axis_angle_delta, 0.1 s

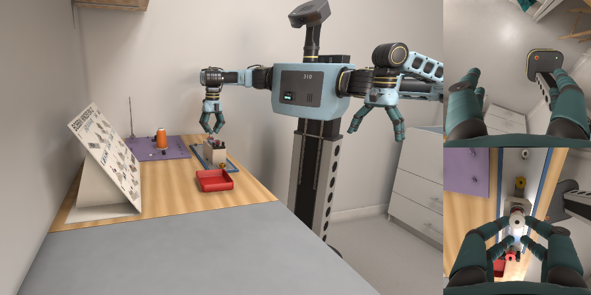R 380 -259 131, 0 0 -100, -95 32 0, 19, tips 19 -18 131, 19 18 131, -19 13 129, -19 -12 129. L 285 360 220, 0 0 -100, 0 -100 0, 112, tips 19 66 131, 19 -66 131, -19 -66 131, -19 66 131. Base. Camera 1187 594 406, -68 -67 -29, -70 71 2

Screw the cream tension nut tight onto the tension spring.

right position: 1.0 -0.7 0.0; rotation: 0.01 -0.01 -1.00 39.0; gripper: 0.3; thumb: 0.0 0.9 -0.3; index: 0.0 -1.5 -0.6; middle: 0.0 -0.8 -0.3; ring: 0.0 0.8 -0.4
left position: 0.0 0.0 0.0
base: 0.0 0.0 0.0
